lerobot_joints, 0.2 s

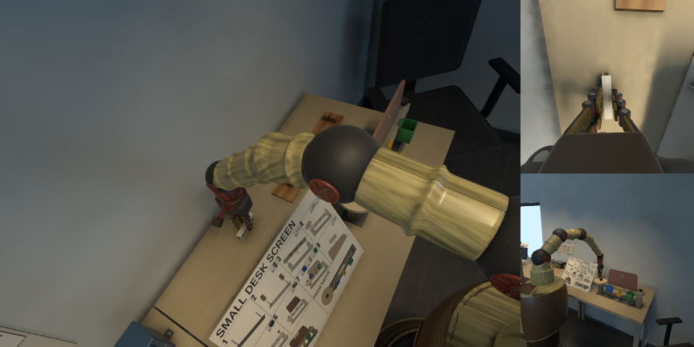R joints 4 47 30 57 0 46 82, 751 -46 24, 0 -1 -100, -100 -8 0, 15. Torso joints 249. Base. Camera 327 231 929, 43 -42 -80, -83 -53 -18
{"j1.pos": 3.6, "j2.pos": 46.7, "j3.pos": 30.2, "j4.pos": 57.1, "j5.pos": -0.3, "j6.pos": 45.9, "j7.pos": 81.8, "grip.pos": 11, "t1.pos": 248.9, "forward.pos": 0.0, "left.pos": 0.0, "turn_left.pos": 0.0}

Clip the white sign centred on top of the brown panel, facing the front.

{"j1.pos": 3.7, "j2.pos": 45.0, "j3.pos": 30.0, "j4.pos": 57.9, "j5.pos": -0.3, "j6.pos": 46.9, "j7.pos": 81.7, "grip.pos": 5, "t1.pos": 249.0, "forward.pos": 0.0, "left.pos": 0.2, "turn_left.pos": 0.0}
